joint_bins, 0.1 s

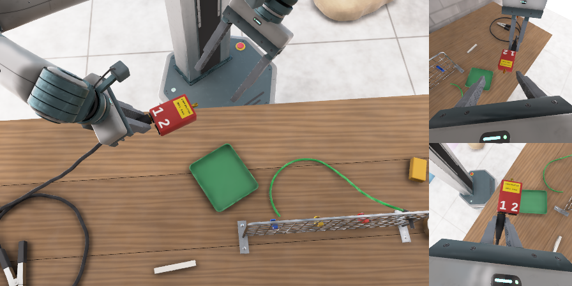R joints 51 100 -36 113 125 -96 -59, 358 -500 203, -4 39 -92, 98 -16 -12, 23. L joints 103 -4 -78 101 92 -59 35, 412 -323 269, -2 -65 -76, -96 -19 19, 90. Torso joints 598. Camera 742 -583 922, -31 23 -92, 61 79 -1

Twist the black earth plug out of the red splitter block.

128 125 131 128 128 123 128 26 124 126 129 127 127 132 119 179 128
